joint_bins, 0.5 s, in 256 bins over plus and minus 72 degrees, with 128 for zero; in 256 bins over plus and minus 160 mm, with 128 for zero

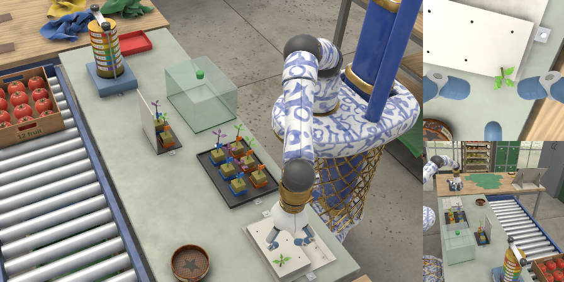R joints -32 51 25 71 -22 63 -14, 457 416 124, 0 -1 -100, 29 96 -1, 49, tips 0 -32 133, 28 16 133, -28 16 133. Torso joints 545. Base. Camera 909 907 1105, -32 -64 -70, -90 44 0

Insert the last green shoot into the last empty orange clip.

125 139 126 121 126 124 126 87 128 128 128 128 128 128 128 128 128 128 128 128 128
